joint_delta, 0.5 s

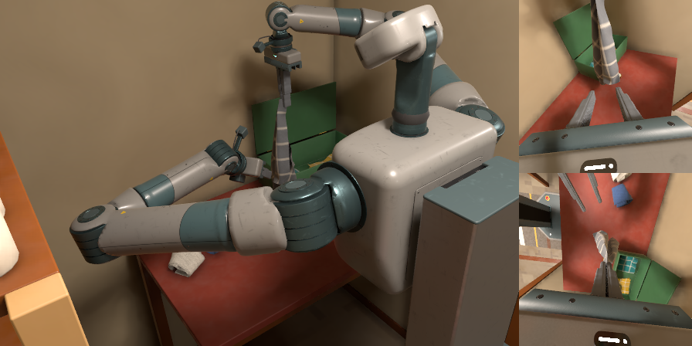R joints 110 27 -90 87 -74 102 -27, 634 -137 454, 0 -4 -100, 100 -3 0, 2. L joints 73 46 -80 131 -126 50 34, 563 25 293, 42 -67 -62, -85 -53 0, 50. Torso joints 793. Base. Camera -446 639 980, 74 -45 -50, -56 -83 -7

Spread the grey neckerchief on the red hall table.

R500500500500500500499501 B500500500
